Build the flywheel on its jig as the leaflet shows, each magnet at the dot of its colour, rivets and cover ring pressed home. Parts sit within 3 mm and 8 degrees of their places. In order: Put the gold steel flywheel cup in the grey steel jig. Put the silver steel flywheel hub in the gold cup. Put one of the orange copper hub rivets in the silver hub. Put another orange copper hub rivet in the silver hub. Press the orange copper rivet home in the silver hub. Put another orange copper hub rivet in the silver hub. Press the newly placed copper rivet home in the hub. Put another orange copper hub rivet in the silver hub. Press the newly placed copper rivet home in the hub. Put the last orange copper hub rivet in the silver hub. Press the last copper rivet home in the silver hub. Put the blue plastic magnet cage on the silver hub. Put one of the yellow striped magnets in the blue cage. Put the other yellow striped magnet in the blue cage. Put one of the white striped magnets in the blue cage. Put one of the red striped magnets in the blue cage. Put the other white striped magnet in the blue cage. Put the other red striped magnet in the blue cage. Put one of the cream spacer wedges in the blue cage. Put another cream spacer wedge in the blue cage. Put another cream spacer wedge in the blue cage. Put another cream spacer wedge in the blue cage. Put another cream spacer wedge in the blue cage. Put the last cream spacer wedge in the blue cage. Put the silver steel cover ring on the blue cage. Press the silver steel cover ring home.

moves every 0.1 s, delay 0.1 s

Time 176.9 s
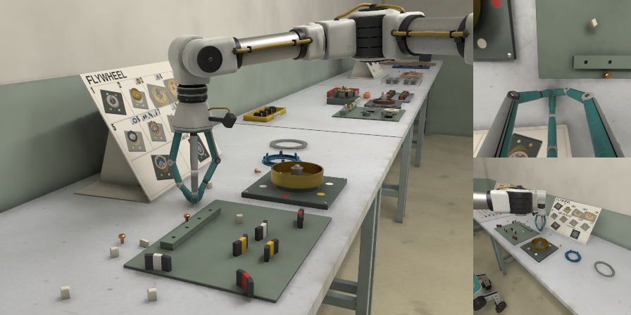C515 R478583494500600501419500441000t500495698i505504699m494504698e569500505

R501499499
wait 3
R501500499
hold
hold
Rt500507497i489492494m510494495
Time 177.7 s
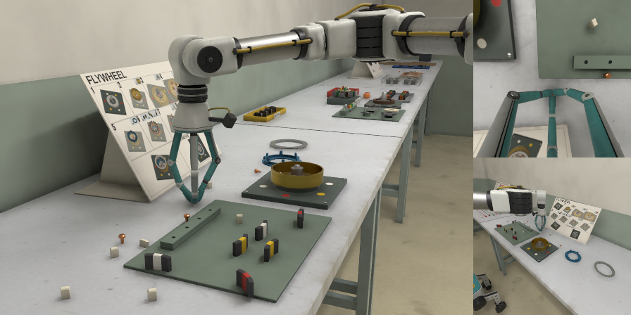C515 R478583494500600501419500441000t500495698i505504699m494504698e569500506

Rt500508497i488492494
hold
hold
Rt500505498i490493495m509495496
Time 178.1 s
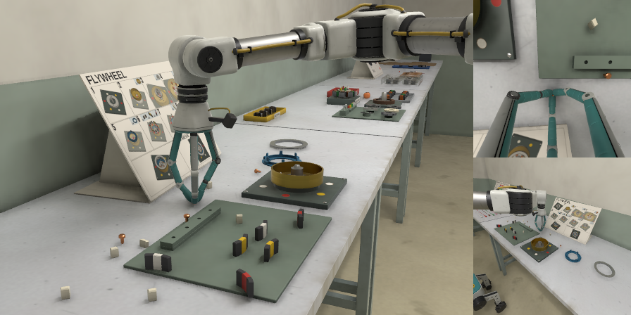C515 R478583494500600501419500441000t500496698i505504699m494504698e569500506

Rt500497500i500499498m500499499
Rt500487501i510505500m491505501
Rt500484502i514507501m488507502
Rt500487502i513507502m488507502
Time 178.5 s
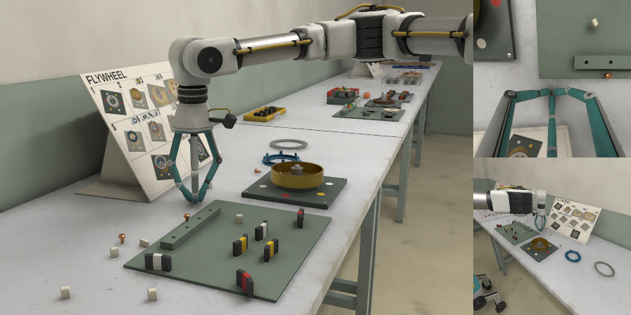C515 R478583494500600501419500441005t500491698i506504698m492504698e569500506

Ri506503501m495503501
Rt500499500
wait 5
R502497498
R503494498
